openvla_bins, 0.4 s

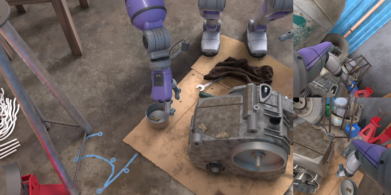R 94 26 1079, 43 57 70, -29 82 -49, 20, tips 17 23 107, 17 72 108, 6 44 74, -10 40 66. L 410 -132 889, -75 62 -24, -62 -52 58, 96, tips 15 12 123, 21 -106 124, 4 -106 125, -13 -107 122. Camera 1110, -10 -57 -81

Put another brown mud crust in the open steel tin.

169 148 69 109 141 106 54 128 128 128 128 128 128 128 128 128 128 128 128 128 128 128 128 128 128 255 128 128 128 128 128 128 128 128 128 128 128 128
